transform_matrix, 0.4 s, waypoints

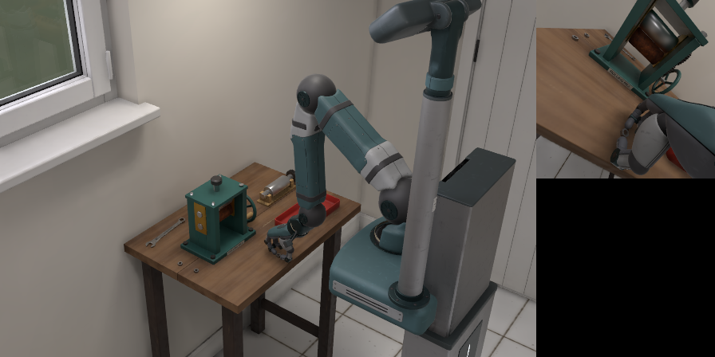R 457 -48 -5, 0 0 -100, 99 -15 0, 10, tips 17 29 106, 18 63 107, 6 45 64. Base. Camera -524 1267 1266, 52 -67 -52, -79 -62 0
matrix: 0.154 0.988 -0.002 0.457 0.988 -0.154 -0.002 -0.048 -0.002 -0.001 -1.000 -0.005; gripper: 0.010; thumb: 0.017 0.029 0.106; index: 0.018 0.063 0.107; middle: 0.006 0.045 0.064
base: 0.000 0.000 0.000

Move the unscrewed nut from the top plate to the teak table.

matrix: 0.154 0.988 -0.002 0.457 0.988 -0.154 -0.002 -0.048 -0.002 -0.002 -1.000 0.027; gripper: 0.009; thumb: 0.018 0.030 0.106; index: 0.018 0.064 0.107; middle: 0.006 0.044 0.068
